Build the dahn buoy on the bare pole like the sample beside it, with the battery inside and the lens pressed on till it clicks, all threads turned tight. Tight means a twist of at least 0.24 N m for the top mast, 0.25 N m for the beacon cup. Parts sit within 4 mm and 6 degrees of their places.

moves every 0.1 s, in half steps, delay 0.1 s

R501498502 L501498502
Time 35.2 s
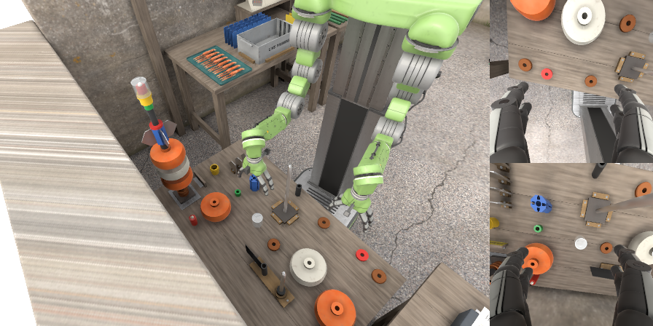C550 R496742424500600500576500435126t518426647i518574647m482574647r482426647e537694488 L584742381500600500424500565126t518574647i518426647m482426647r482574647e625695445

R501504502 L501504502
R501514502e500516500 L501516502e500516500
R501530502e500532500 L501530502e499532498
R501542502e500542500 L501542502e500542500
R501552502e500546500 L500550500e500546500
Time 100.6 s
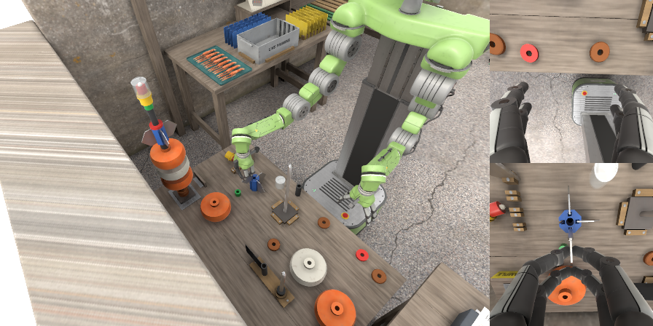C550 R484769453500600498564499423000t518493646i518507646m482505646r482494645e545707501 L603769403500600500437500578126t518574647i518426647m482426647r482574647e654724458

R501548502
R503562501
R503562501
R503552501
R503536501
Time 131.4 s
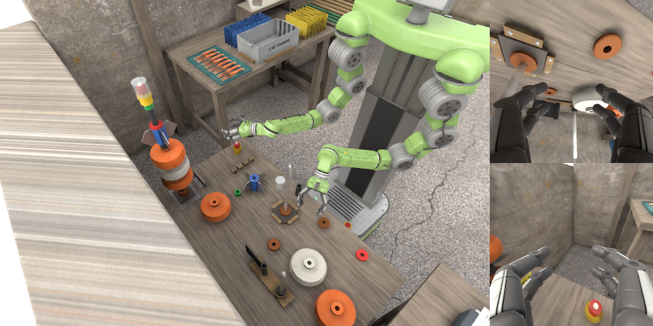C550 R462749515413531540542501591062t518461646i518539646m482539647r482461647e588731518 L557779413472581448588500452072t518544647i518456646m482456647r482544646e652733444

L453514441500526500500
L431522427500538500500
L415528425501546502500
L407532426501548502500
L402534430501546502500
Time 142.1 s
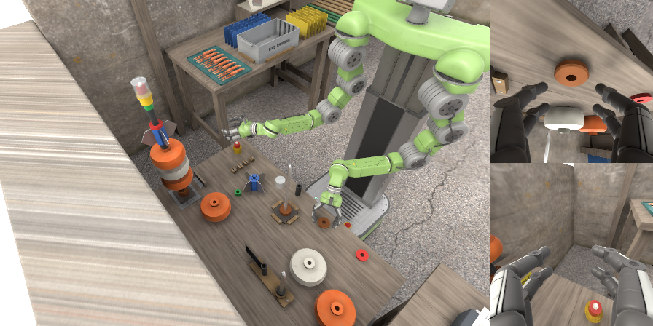C550 R462749515413531540542500591062t518461646i518539646m482539647r482461647e588730518 L575797404479581445593500464072t519544647i518456647m482456647r482544647e663732444

L501502502t500498500i500502500m500503500r500497500
L501514502500502500500t500492500i500508500m500508500r500492500
L499526503500506500500t500488500i500512500m500512500r500488500
L499526503t500488500i500512500m500512500r500488500
L503520501t500488500i500512500m500512500r500488500
L503510501500500500500t500497499i500504499m500503499r500498499
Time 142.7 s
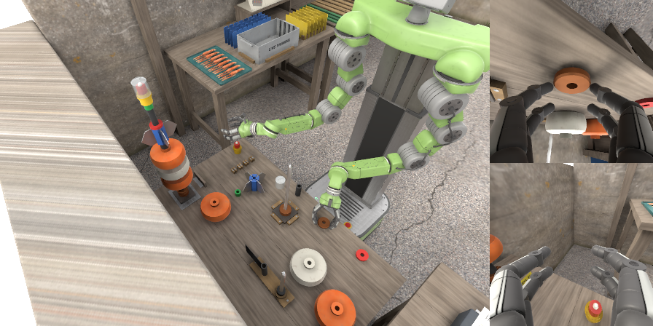C550 R462749515413531540542500591062t518461646i518539646m482539647r482461647e588730518 L574802405477581446592500462054t519535647i518465647m482467647r482533647e663732444

Lt500494498i500511497m500506498r500494498
Lt500493497i500513497m500506498r500494498
Lt500487498i500517497m500510498r500489498
Lt500487498i500518497m500509498r500491498
Lt500486497i500519496m500508498r500492498
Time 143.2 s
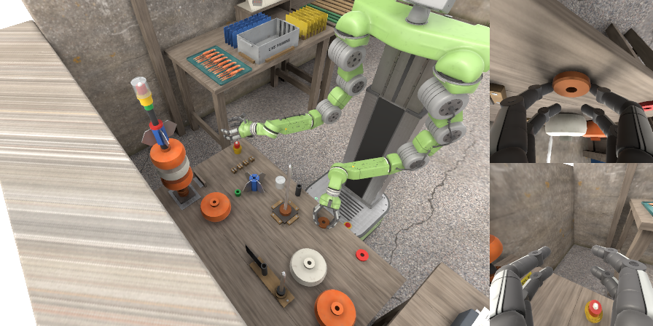C550 R462749515413531540542500591062t518461646i518539646m482539647r482461647e588730518 L574803405477581446592500462050t519533647i518466646m482479644r482521644e663733444

Lt500485496i500521495m500506498r500494498
hold
hold
L502490499
L502472499
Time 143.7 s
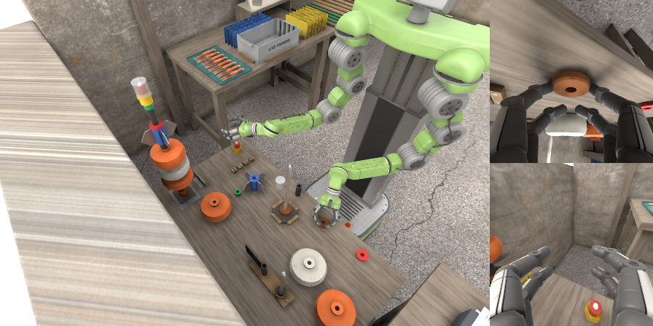C550 R462749515413531540542500591062t518461646i518539646m482539647r482461647e588730518 L574803405477581446592500462050t519532647i518466646m482486642r482514642e663733444

L495436498i500523495m500501500r500499500
L490406497
L480382492
L473370491
L468368488
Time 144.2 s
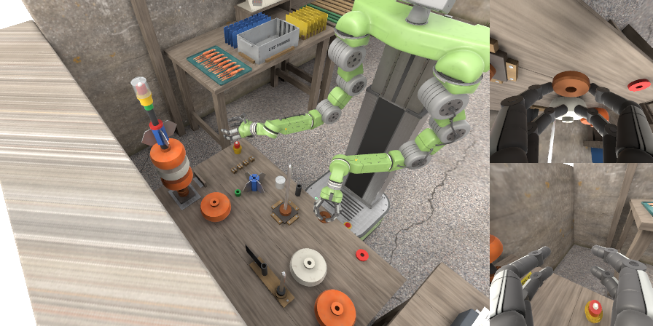C550 R462749515413531540542501591062t518461646i518539646m482539647r482461647e588730518 L572784404477581446592500461050t519532647i518466647m482487642r482513642e663730444

L463368486
L457370488
L455370489498498501500
L453370489
L450374493499498498500
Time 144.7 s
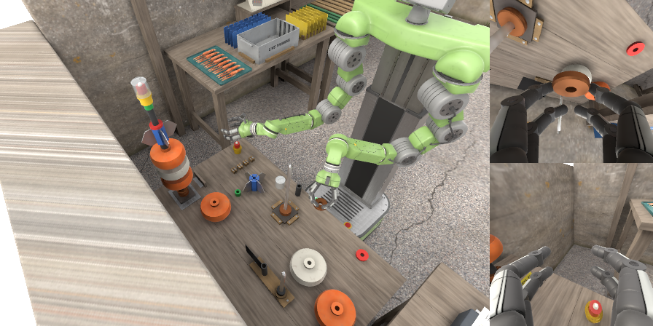C550 R462749515413531540542500591062t518461646i518539646m482539647r482461647e588730518 L561750401477581446592500462050t519532647i518466647m482487642r482513642e648724443

L446376499e403454491
L444376504500498500500
L439382514
L434388529
L430408553
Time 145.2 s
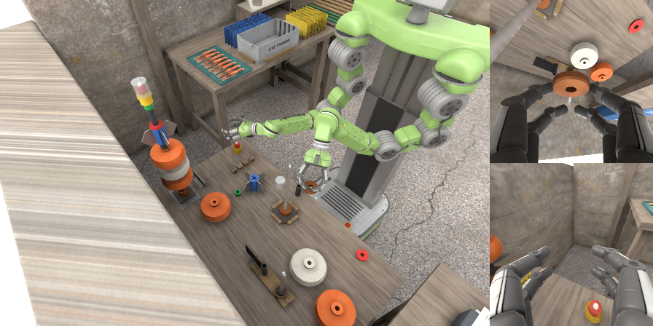C550 R462749515414531540542500591062t518461646i518539646m482539647r482461647e588730518 L546717401479581445593499463050t519532647i518466647m482487642r482513642e623709441

L431432572
L448468579
L471500572499500503500
L491510544
L500502513501500502500
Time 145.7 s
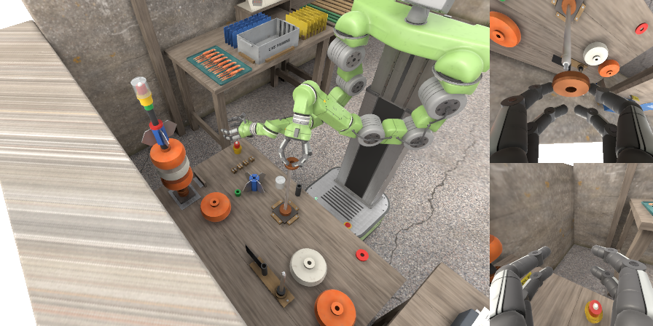C550 R462749515414531540542501591062t518461646i518539646m482539647r482461647e588730518 L530704420479580444593499464050t519532647i518466647m482487642r482513642e608695449

hold
hold
hold
hold
hold
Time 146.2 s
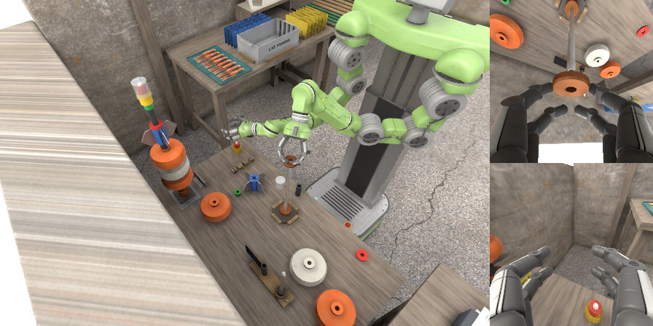C550 R462749515413531540542500591062t518461646i518539646m482539647r482461647e588730518 L530704420479580445593499464050t519532647i518466647m482487642r482513642e608695448

L504498500
hold
L504498500
hold
L503498501
L503502501
L503508501502500499500
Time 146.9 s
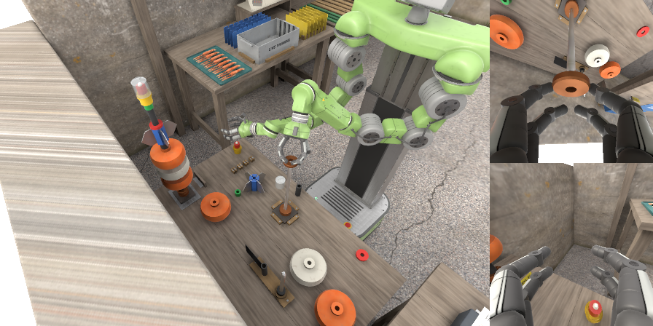C550 R462749515414531540542501591062t518461646i518539646m482539647r482461647e588730518 L530705420479580445593499464050t519532647i518466647m482487642r482513642e609695449

L504516499503500501500
L504520499
L504526500
L503532501
L503546501
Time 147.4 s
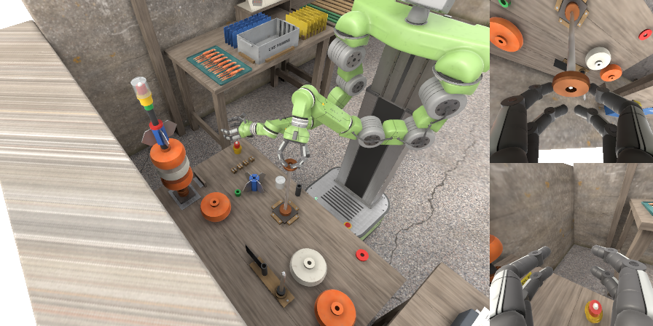C550 R462749515413531540542500591062t518461646i518539646m482539647r482461647e588730518 L530711420479581445593500464050t519532647i518466647m482487642r482513642e610698448

Re498498501 L503564501e512540498
L502586499
L502604499
L504614500
L504614500
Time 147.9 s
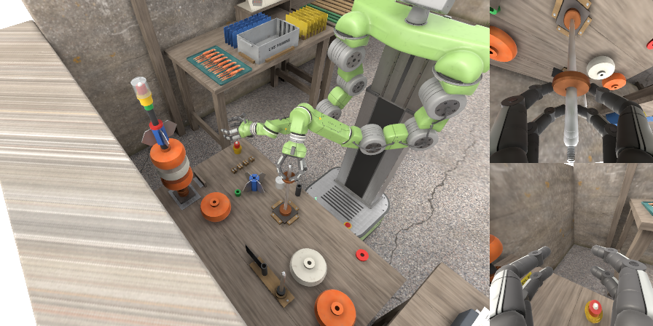C550 R462749515414531540542500591062t518461646i518539646m482539647r482461647e588730518 L530737420479581445593500464050t519532647i518467647m482487642r482513642e616711448

L504614500
L503614501
L503616501
L503616501
L503614501
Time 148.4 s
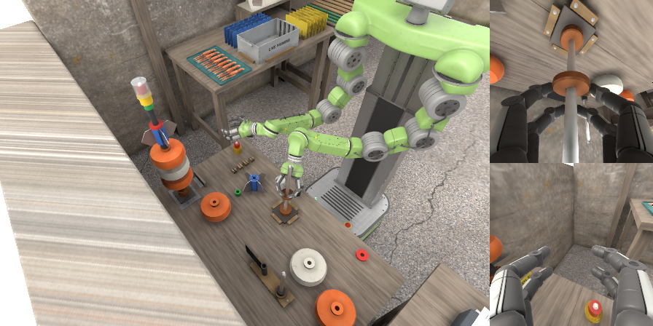C550 R462749515414531540542501591062t518461646i518539646m482539647r482461647e588730518 L530769420479581445593499464050t519532647i518467647m482487642r482513642e620720447

L503610501
L503594501
L503566501
L503536501
L502514499
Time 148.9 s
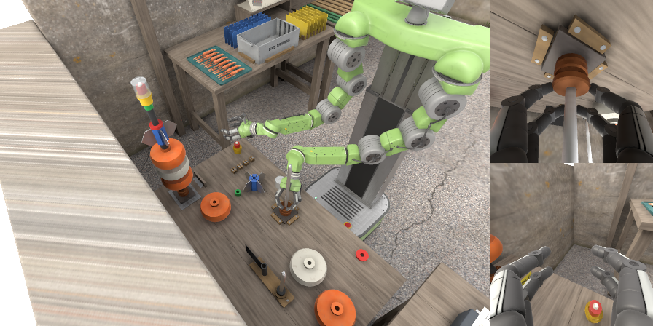C550 R462749515414531540542500591062t518461646i518539646m482539647r482461647e588730518 L530790420479581445593500464050t519532647i518467647m482487642r482513642e619724447

hold
hold
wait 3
L500496500
hold
hold
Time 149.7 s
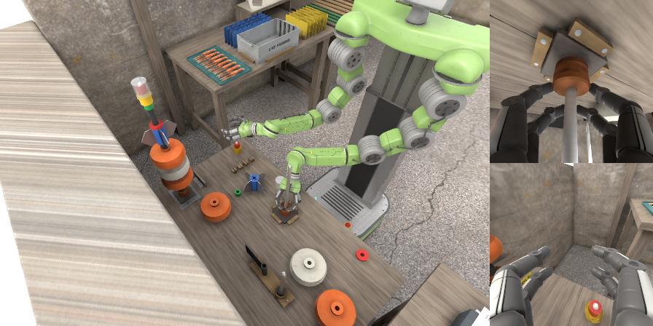C550 R462749515413531540542501591062t518461646i518539646m482539647r482461647e588730518 L530791420479581445593500464050t519532647i518467647m482487642r482513642e619724447

hold
L503500501t500492499i500511498
L503502501t500499500i500501500
Lt500501500i500499500m500499500r500501500
Lt500501500i500498500m500498500r500502500
Lt500502500i500498500m500497500r500503500
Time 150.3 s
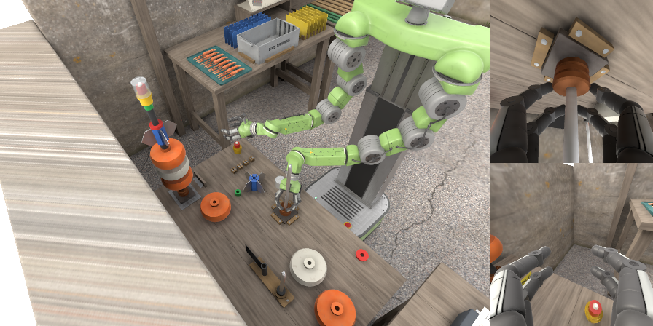C550 R462749515413531540542501591062t518461646i518539646m482539647r482461647e588730518 L530792420479581445593500464054t519534647i518465647m482486642r482513642e619724447

Lt500502500i500498500m500496501r500504501
L502498499t500508500i500493500m500484503r500516503
L503494503t500509500i500491500m500477504r500523504
L513482523t500506500i500494500m500479503r500521503
L520472544t500501499i500499499m500486501r500514501
L523470551
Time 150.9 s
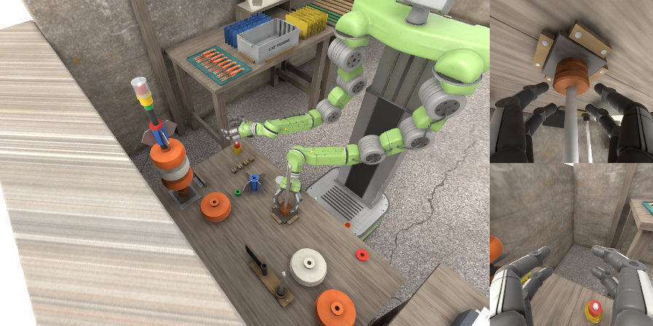C550 R462749515414531540542500591062t518461646i518539646m482539647r482461647e588730518 L531789424478581446593500464071t519543647i518456647m482463646r482537646e621724449

L520472548t500499500i500501500
L513482529r500502500
hold
hold
L502500499
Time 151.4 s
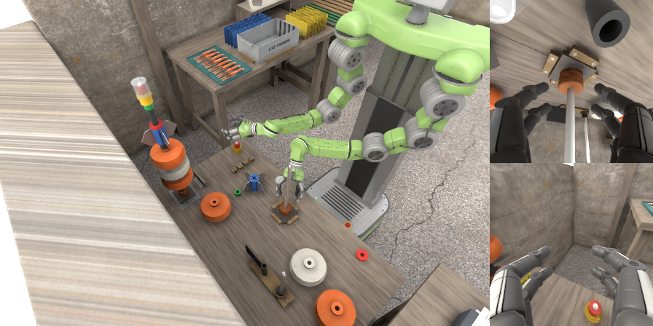C550 R462749515413531540542501591062t518461646i518539646m482539647r482461647e588730518 L535785432478581445593500464069t519542647i518458647m482459646r482541646e623724450

hold
hold
hold
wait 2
R493474488485496495500 L518484519500510500500t500495500i500505500m500506501r500494501
R482450475468490488500 L534470541500524500500t500489500i500511500m500511501r500489501
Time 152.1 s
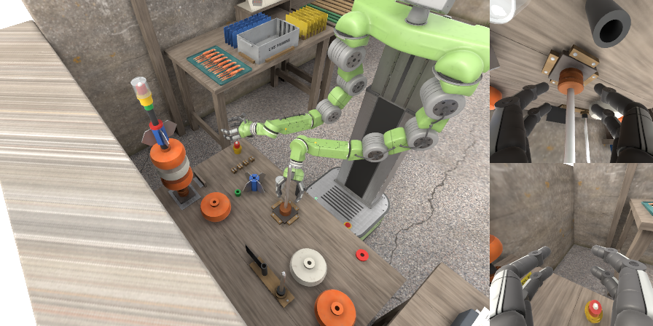C550 R462749514414532539542501591062t518461646i518539646m482539647r482461647e588730518 L535784432478581446593500463068t519542647i518458647m482459646r482541646e625724451

R470434464457488482500 L553466557500536500500t500488500i500512500m500512500r500488500
R461430459451486477500 L561476563500542500500t500498499i500503499m500503499r500497499
R454428455451488471500 L548502550500534500500t500493498i500510498m500510498r500490498
R451428454453490464500 L531524531500522500500t500497500i500504500m500502500r500497500
R452424456456494461500 L514524514499510498500t500495499i500506499m500506499r500494499
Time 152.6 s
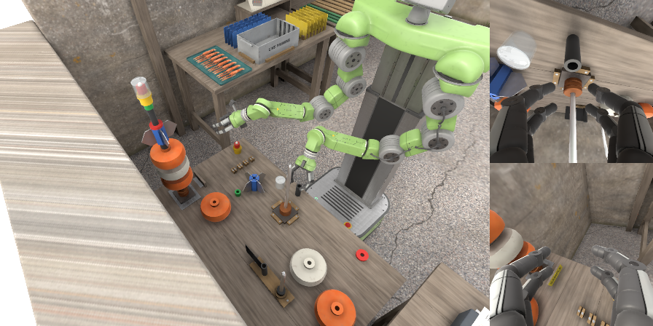C550 R452732503421560512536531588062t518461646i518539646m482539647r482461647e569718514 L547780446462581455577500436043t519530646i518471646m482472646r482528646e643728448

R458420460461496459500 Lt500500501i500500501m500498501r500501501
R469418467471498462500 Li500499501
R481426473480500469500 Lr500502501
R494454485489500483500
hold
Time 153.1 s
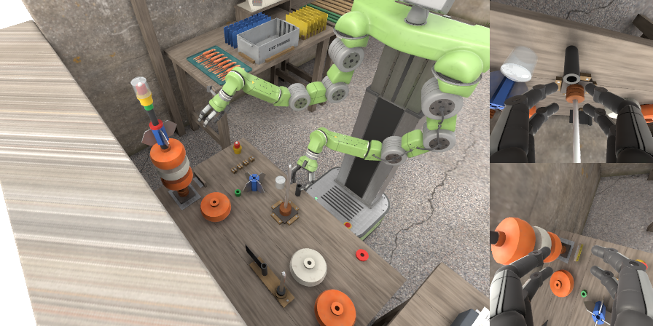C550 R443713493444582491547541578062t518461646i518539646m482539647r482461647e545698512 L548783447462581455576499434041t519528647i518471647m482472647r482528647e644728448

hold
R502498499 L503498501
hold
L502502499t500497500i500503500m500503500r500497500
L501518502501502502500t500491500i500509500m500509500r500491500
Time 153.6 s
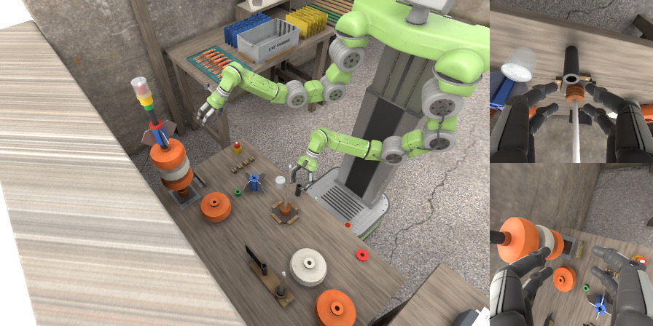C550 R443713493445583490547541578062t518461646i518539646m482539647r482461647e545697512 L548782448462581456576499434041t519528647i518471647m482472647r482528647e644728448

L501532504t500498499i500503499m500503499r500497499
L503534501t500493498i500511497m500511497r500489497
L503526501t500496500i500504500m500504500r500496500
L502514499t500497501i500503501
Lt500503501i500497501m500502501r500499501
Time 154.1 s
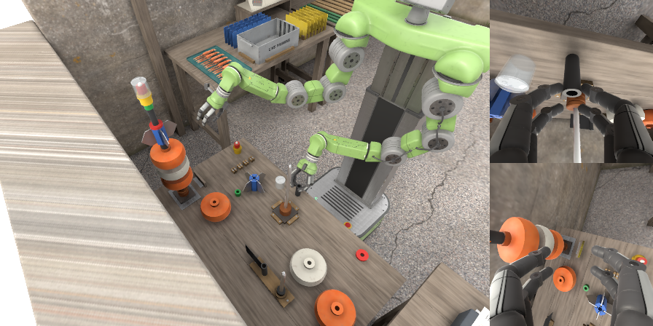C550 R443713493445583490547541578062t518461646i518539646m482539647r482461647e545697512 L548790448461581456575500434024t519520646i518480646m482481646r482518646e644729448

Lt500496498i500509497m500507498r500493498
Lt500486495i500519493m500518493r500482493
Lt500481493i500525490m500522490r500477490
Lr500483492
L502494499i500524490m500511495
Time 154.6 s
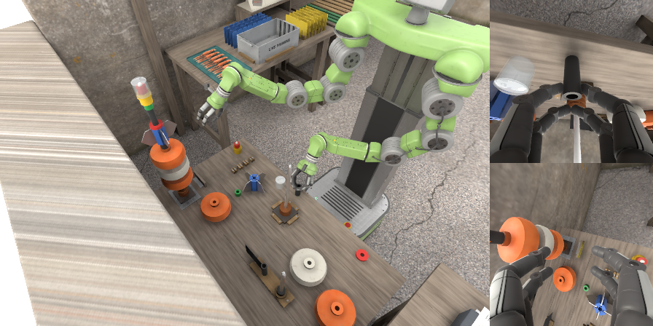C550 R443713493445583490547541578062t518461646i518539646m482539647r482461647e545697512 L548790448461581456575500434020t519518646i518482646m482494642r482505642e644729448

L502472499r500489495
L503444497
L501414491
L498390488
L494378483t500484494i500523490m500510495r500490495e488482502
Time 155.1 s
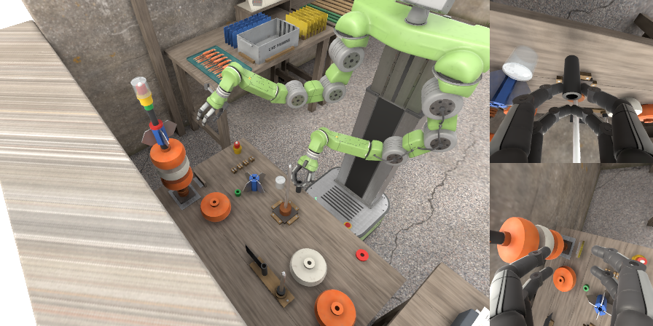C550 R443713493445583490547541578062t518461646i518539646m482539647r482461647e545697512 L548779447461581456575500434020t519518646i518482646m482494642r482505642e645727448

L492376479e480482503
L492374477t500485494i500522491m500509496r500491496
L489374476r500492496
L488376474497498499500t500486495i500521492m500508497
L488376474i500520492r500493497
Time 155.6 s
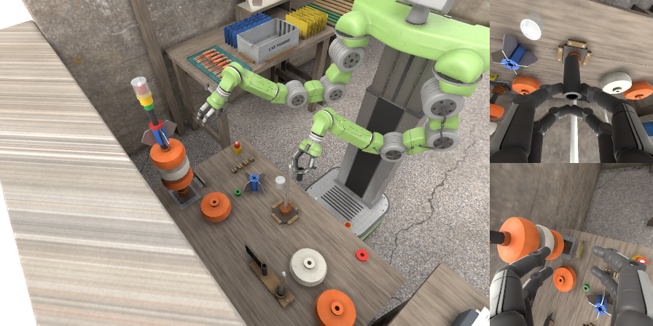C550 R443713493445583490547541578062t518461646i518539646m482539647r482461647e545697512 L545746442461581457575501433020t519518646i518482646m482494642r482505642e640721449

L486376473m500507497
L483376472t499487495i500519493m500506497r500494497
L479378472t499488496i500517494m500505498r500495498
L476380470t500489496i500516494m500504498r500496498
L469386462i500515495m500503499r500497499
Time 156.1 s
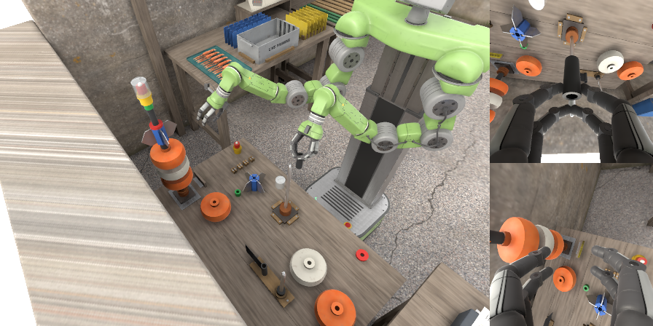C550 R443713493444583490547541578062t518461646i518539646m482539647r482461647e545697512 L539710434462581456575499434021t518519646i518482646m482494642r482506642e623703450

L463396456498500501500t500490497i500514495m500502499r500498499
L460432449t500491497m500501499r500499499
Re498498501 L464468449i500513496m500501500r500499500e453480481
L479490467t500492497i500512496m500501500r500499500
L496498489
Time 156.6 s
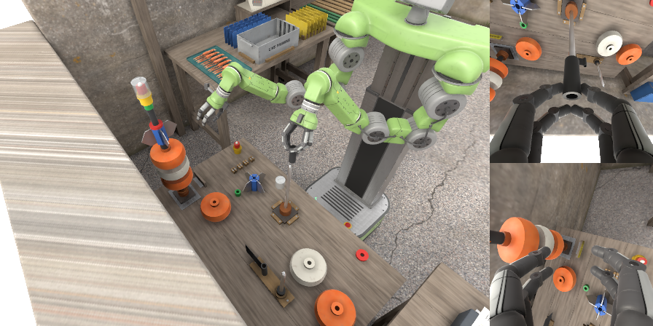C550 R443713493445583490547541578062t518461646i518539646m482539647r482461647e545697512 L529691421462581455575499434021t519519646i518482646m482493643r482507643e610692446

Lm500500499r500500499
Lt500493497i500511496m500499500r500501500
L503498501500500500500t500493498i500510497
Lt500491497i500513495m500502499r500498499
L502506499t500487496i500519493m500508497r500492497
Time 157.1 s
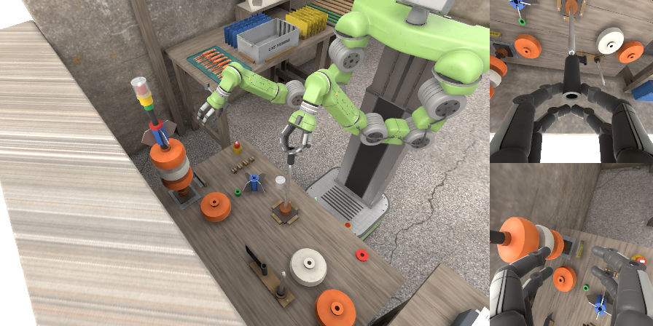C550 R443713493444583490547541578062t518461646i518539646m482539647r482461647e545697512 L529691421462581455575499434021t519519646i518482646m482492643r482508643e610693446

L504516500t500487495m500507497r500493497
L505520502
L505522502t500489496i500515494m500503499r500497499
L504528500t500491497i500513496m500501500r500499500
L502532499t500492497i500512496m500500501r500500501
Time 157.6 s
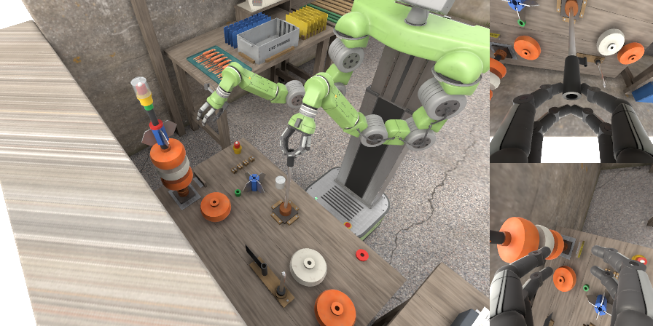C550 R443713493444583490547541578062t518461646i518539646m482539647r482461647e545697512 L529696421462581455575499434021t519519646i518482646m482493643r482506643e612697446

L502544499t500493498i500511497m500499501r500501501
L504562499t500494498i500510497m500498501r500502501
L504582499t500495499i500508498m500497501r500503501
L503598501t500496499i500507498m500496501r500504501
L503610501i500506498m500496501r500504501
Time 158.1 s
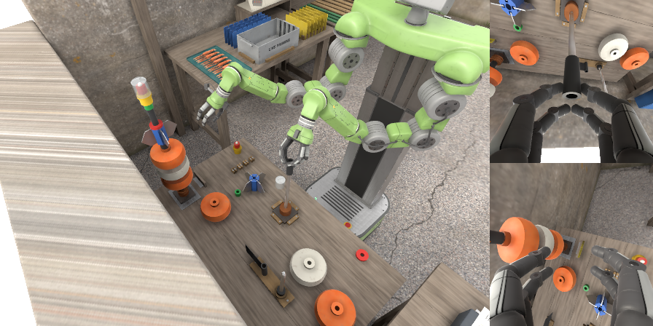C550 R443713493445583490547541578062t518461646i518539646m482539647r482461647e545697512 L529710421462581455575499434022t519519647i518482647m482491644r482508644e616704446

L502612499i500504498m500496501r500504501
L502614499
L504612500t500493498i500508498m500502500r500499500
L504612500t500491497i500512497m500506498r500494498
L503612501t500489496i500515495m500509496r500491496
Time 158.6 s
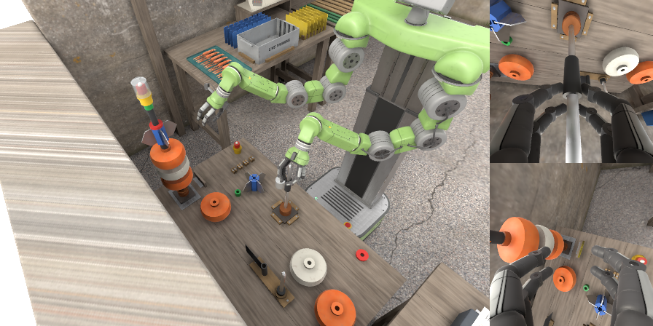C550 R443713493445583490547541578062t518461646i518539646m482539647r482461647e545697512 L529744421462581455575498434022t519519647i518481647m482488645r482512645e626719445

L502610499t500491497i500513496m500505498r500494498
L502606499t500493497i499510496m500499500r500501500
L503590501t500494498i499508498m500496502r500504502
L503564501t500495498i499506498m500495502r500505502
L503536501
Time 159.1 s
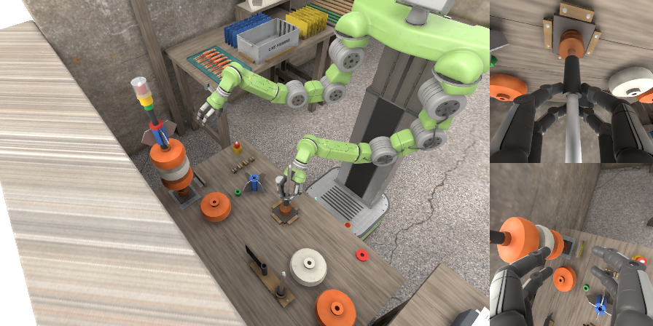C550 R443713493445583490547541578062t518461646i518539646m482539647r482461647e545697512 L529772421462581455575498434022t519519647i518482647m482490644r482509644e630725445

L504514500
Lt500493498i499509497m500502499r500498499
L502498499t500491497i499512496m500505498r500495498
Lt500490497i499513496m500506498r500494498
Lt500495499i500507498m500501500r500499500
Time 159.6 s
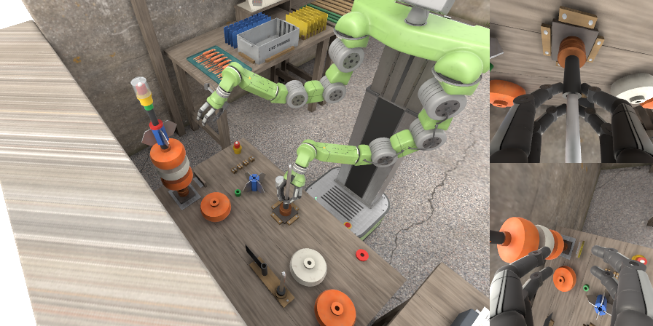C550 R443713493445583490547541578062t518461646i518539646m482539647r482461647e545697512 L529775421462581455575499434021t519519647i518482647m482491644r482508644e630726445

L502502499t500501500i500499500m500496501r500504501
Lm500495501r500505501
Lt500502500i500498500m500495501r500505501
Lt500502500i500498500m500496501r500504501
Lt500503500i500497500m500496501r500504501
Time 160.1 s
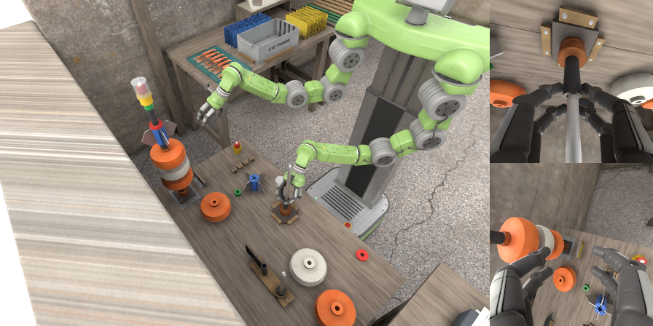C550 R443713493445583490547541578062t518461646i518539646m482539647r482461647e545697512 L529775421462581455575499434025t519521647i518480647m482487645r482512645e630726445

Lt500508500i500492500m500488501r500513501
Lt500512499i500488499m500482501r500518501
L514486514t500512500i500486500m500481501r500519501
L535470538t500507500
L558458549r500507500
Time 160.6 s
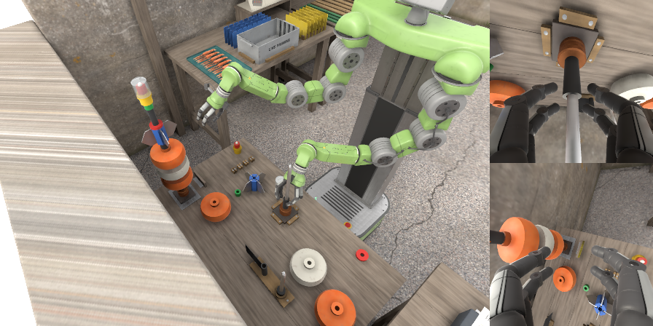C550 R443713493445583490547541578062t518461646i518539646m482539647r482461647e545697512 L530775422462581455575499434049t519534647i518469647m482471646r482529646e631726445

L577456542i500498500
L584466503r500502500
L584484445
L572500399
L549512378
